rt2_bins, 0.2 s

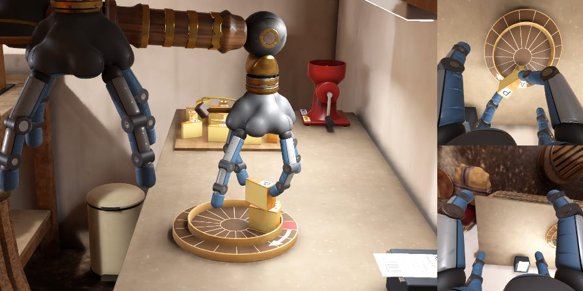R 757 -201 310, 0 0 -100, 0 100 0, 195, tips 0 -110 179, 109 0 179, 0 109 179, -109 0 179. L 713 242 128, 0 2 -100, -100 6 1, 55, tips 0 37 179, 116 0 177, 0 -37 179, -116 0 177. Base. Camera 1370 -680 573, -60 73 -31, 77 64 1

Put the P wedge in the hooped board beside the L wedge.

0 128 128 128 128 128 128 0 128 128 128 128 128 128 128 128 128 128 128 128 129 126 125 128 128 126 202 128 128 128 128 128 128 128 128 128 128 128 128 128 128 128
